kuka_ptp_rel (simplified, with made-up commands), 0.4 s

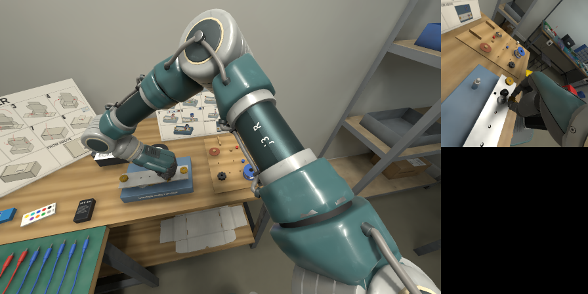R joints 116 7 -134 86 119 -92 173, 505 -71 99, 0 0 -100, -39 -92 -1, 1, tips 15 36 124, 16 60 125, 7 45 63, -11 42 56, -22 42 51. Torso joints 609. Base. Head -31 44. Camera 124 -44 555, 61 -37 -70, -52 -86 0

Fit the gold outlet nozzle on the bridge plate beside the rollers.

PTP_REL {A1 -0.03, A2 -0.76, A3 -1.11, A4 -0.17, A5 0.58, A6 1.13, A7 -0.19}
GRIP(0.0)
SET_torso({t1 -1.1})
